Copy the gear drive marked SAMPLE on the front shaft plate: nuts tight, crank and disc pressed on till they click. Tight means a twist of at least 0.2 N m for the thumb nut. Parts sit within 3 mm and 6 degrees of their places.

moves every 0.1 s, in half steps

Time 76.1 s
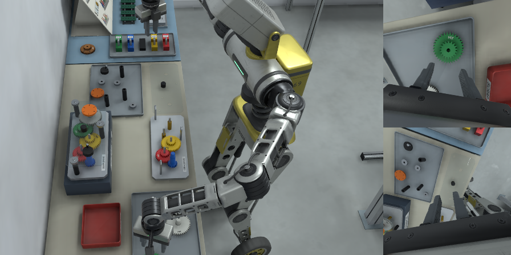C549 R473785620500600500580500560026e517757671 L487839419500600500404500529054e553758432

L496514450
L497508472
L497504489
hold
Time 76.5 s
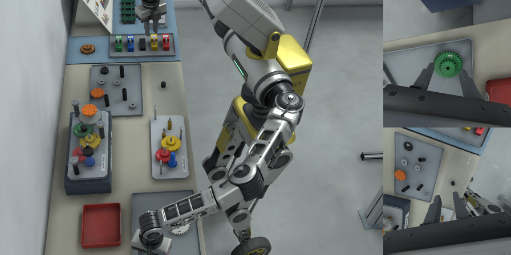C549 R473785620500600500580500560026e517757671 L487841411500600500404500529054e551762434

hold
L499508502500514500500
L499516502500526500500
L498522503500522500500
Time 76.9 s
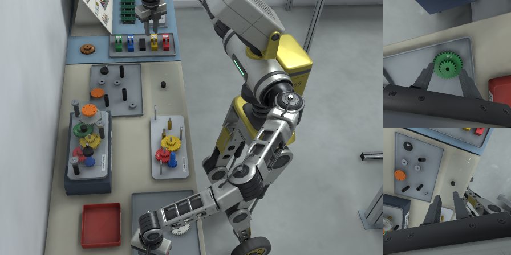C549 R473785620500600500580500560026e517757671 L487843412500600500407500538054e550763434

L499522502500510500500
L500516500
L500506500
hold
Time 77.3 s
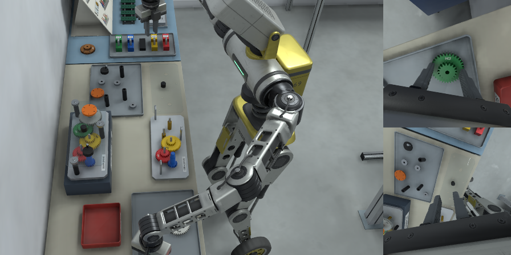C549 R473785620500600500580500560026e517757671 L486846412500600500409500542054e550765435

hold
L500500500500500500460
L500500500500500500460
L500500500500500500460
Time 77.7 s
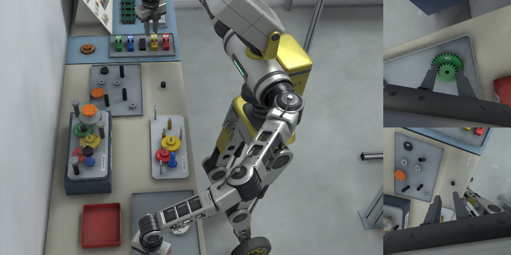C549 R473785620500600500580500560026e517757671 L486846412500600500409500542038e550765435

L500500500500500500490
L500498500500500500490
L500484507500500500490
L501470522
L502460546500498500500
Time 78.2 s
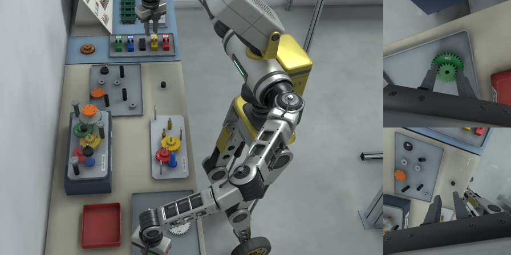C549 R473785620500600500580500560026e517757671 L486843414500600500409500542038e551762434

L502458568
L501460588500496500500
L503466601
L502468605501496498500
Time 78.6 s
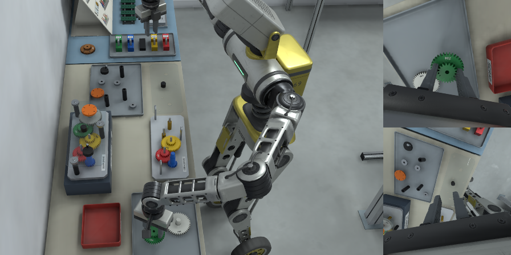C549 R473785620500600500580500560026e517757671 L487834434500600499408500539038e555755432

L501468607501496498500e491470506
L501468607503496499500
L504470606502496501500
L504470606500496500500
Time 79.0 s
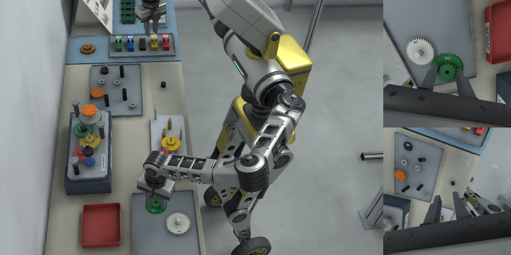C549 R473785620500600500580500560026e517757671 L488827457500600500407500537038e553750433

L501470607500496500500
L501470607501496498500
L503472608501496498500e456476532
L503476608
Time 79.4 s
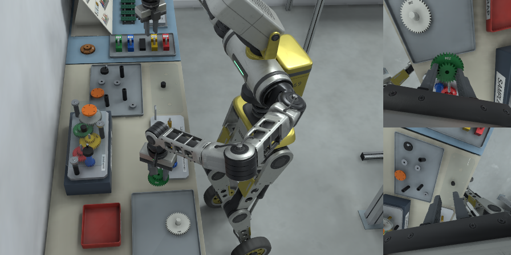C549 R473785620500600500580500560026e517757671 L488821480500600499406500534038e545746438

L502482610502496501500
L502490610
L502494610500496500500
L503502611500496500500e443496561
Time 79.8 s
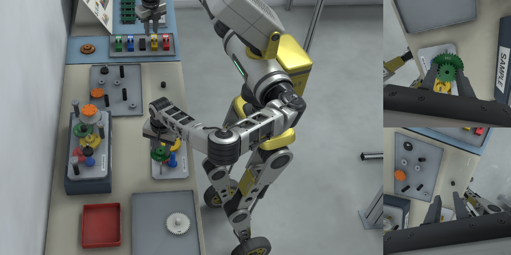C549 R473785620500600500580500560026e517757671 L489819500500600499405500532038e534743448

L502508610502496501500e445494569
L502512610502496501500e447502573
L502514605500496500500e451512573
L502514598e458510575
